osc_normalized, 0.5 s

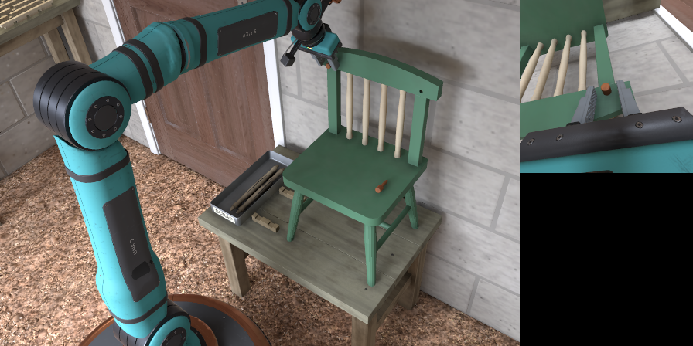R 712 -265 511, 46 -17 -87, 36 93 0, 34. Camera -439 -550 1242, 67 30 -68, 31 -94 -11

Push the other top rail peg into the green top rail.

[-0.361, 0.128, 0.002, -0.004, -0.015, -0.001, 0.38]
